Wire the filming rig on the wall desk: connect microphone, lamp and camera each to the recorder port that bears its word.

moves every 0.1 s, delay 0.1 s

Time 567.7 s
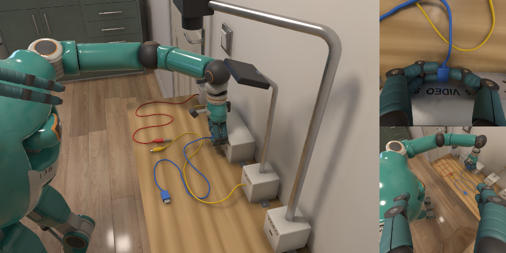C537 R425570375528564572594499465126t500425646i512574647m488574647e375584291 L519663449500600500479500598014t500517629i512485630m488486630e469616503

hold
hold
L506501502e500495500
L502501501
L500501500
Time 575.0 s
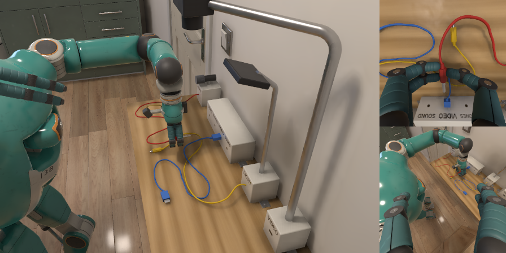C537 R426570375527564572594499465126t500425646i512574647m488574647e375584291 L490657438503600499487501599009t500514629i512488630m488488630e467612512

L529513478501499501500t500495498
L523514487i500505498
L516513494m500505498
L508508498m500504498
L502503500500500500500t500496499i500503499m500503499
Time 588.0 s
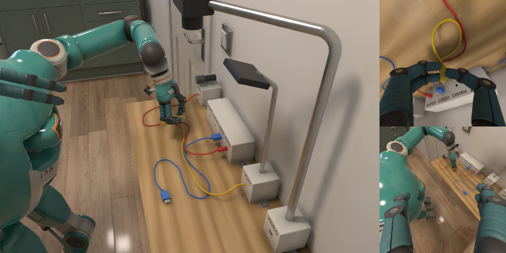C537 R426570375527564572594499465126t500425646i512574647m488574647e375584291 L491656466527596495541493591005t500512628i512490631m488490630e450606540

L517505514496464515500
L519507515498466515500
L521511515499473512500
L523512514500480508500
L520512511501489503500
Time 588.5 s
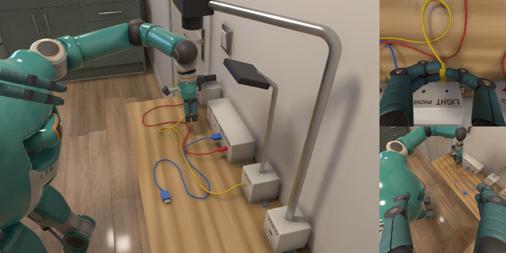C537 R426570375527564572594499465126t500425646i512574647m488574647e375584291 L501660474502600500483501599005t500512628i512490631m488490630e454608535

L516511508
L509507504
hold
L501500500
hold
L501500500500501500500
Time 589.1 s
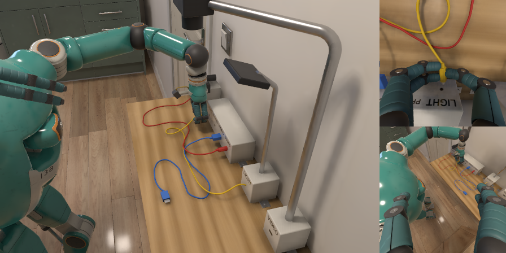C537 R426570375527564572594499465126t500425646i512574647m488574647e375584291 L506664477501600501477500597005t500512628i512490631m488490630e456610532

L503499500499505501500
L505499501499508501500
L507500501499506501500
L507500501500503500500
L506500501
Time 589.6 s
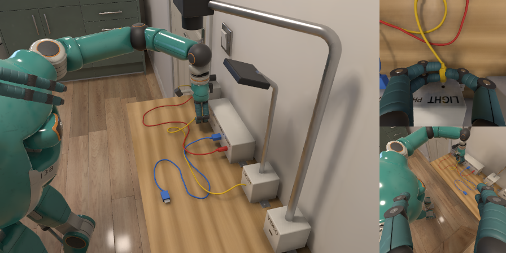C537 R426570375527564572594499465126t500425646i512574647m488574647e375584291 L509664477499600499485501599005t500512628i512490631m488490630e457611531

L505500502
L503500501
Lt500485490i500515491m500513492
Lt500483488i500516490m500515491
Lt500481486i500518489m500517490
L502500501t500480485i500519488m500517489
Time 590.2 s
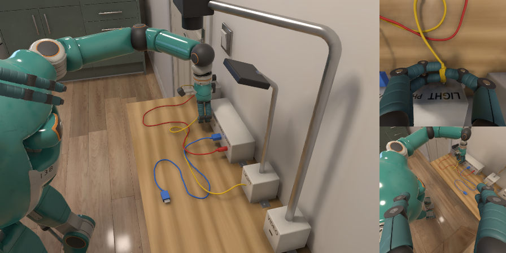C537 R426570375527564572594499465126t500425646i512574647m488574647e375584291 L510663477500600500486500599004t500512628i512490631m488490630e457611530

L504500501
L506500502
L508500502
L509500502
L510500503
L512500503
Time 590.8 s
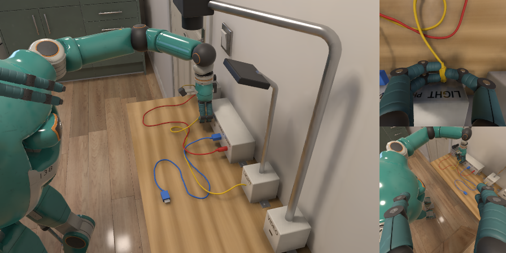C537 R426570375527564572594499465126t500425646i512574647m488574647e375584291 L511663477499600500486500599004t500512628i512490631m488490630e458611530

L514500504
L512500503
L513500503
hold
hold
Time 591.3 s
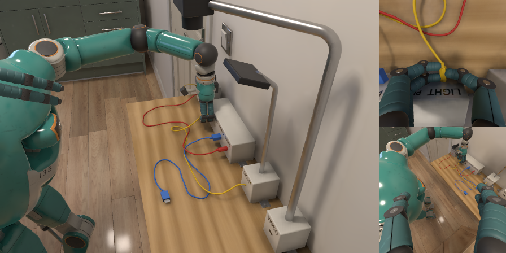C537 R425570375528564572594499465126t500425646i512574647m488574647e375584291 L512663478499600500487500599004t500512628i512490631m488490630e459611529

L507500502
L503500501
L501501500
L500501500
L500500500
